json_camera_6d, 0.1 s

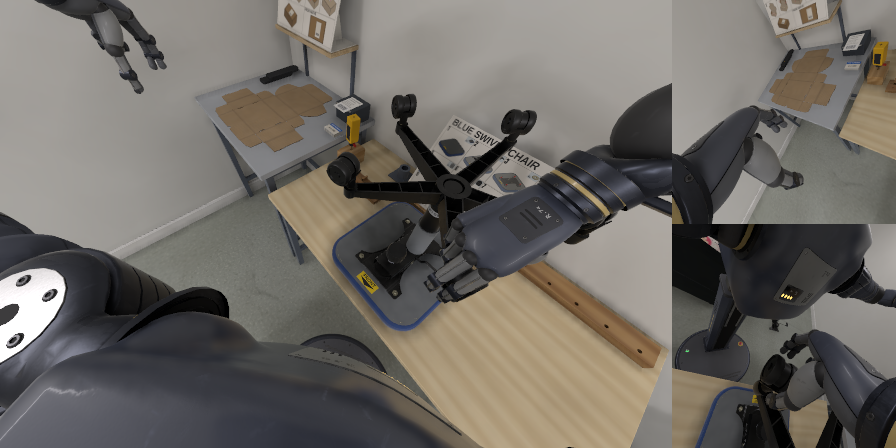R 177 74 308, -3 53 85, -92 32 -24, 68, tips 15 5 124, 24 88 125, 6 88 125, -10 40 65, -21 39 57. L -358 -287 423, 0 55 84, 7 83 -55, 78, tips 15 0 124, 24 -93 126, 6 -93 125, -10 -40 66, -21 -39 59. Base. Head 21 57. Camera 728, 0 -55 -84
{"right": {"position": [0.177, 0.074, 0.308], "rotation": [0.399, 0.783, -0.477, -0.917, 0.322, -0.238], "gripper": 0.068, "thumb": [0.015, 0.005, 0.124], "index": [0.024, 0.088, 0.125], "middle": [0.006, 0.088, 0.125], "ring": [-0.010, 0.040, 0.065], "little": [-0.021, 0.039, 0.057]}, "left": {"position": [-0.358, -0.287, 0.423], "rotation": [0.997, -0.063, 0.037, 0.073, 0.833, -0.549], "gripper": 0.078, "thumb": [0.015, 0.000, 0.124], "index": [0.024, -0.093, 0.126], "middle": [0.006, -0.093, 0.125], "ring": [-0.010, -0.040, 0.066], "little": [-0.021, -0.039, 0.059]}, "base": [0.000, 0.000, 0.000], "head": [0.365, 0.990]}

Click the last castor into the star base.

{"right": {"position": [0.177, 0.066, 0.297], "rotation": [0.398, 0.783, -0.477, -0.917, 0.322, -0.237], "gripper": 0.068, "thumb": [0.015, 0.005, 0.124], "index": [0.024, 0.088, 0.125], "middle": [0.006, 0.089, 0.126], "ring": [-0.010, 0.040, 0.065], "little": [-0.021, 0.039, 0.059]}, "left": {"position": [-0.358, -0.287, 0.423], "rotation": [0.997, -0.063, 0.036, 0.073, 0.833, -0.549], "gripper": 0.078, "thumb": [0.015, 0.001, 0.124], "index": [0.024, -0.093, 0.126], "middle": [0.006, -0.093, 0.125], "ring": [-0.010, -0.040, 0.066], "little": [-0.021, -0.039, 0.060]}, "base": [0.000, 0.000, 0.000], "head": [0.362, 0.989]}
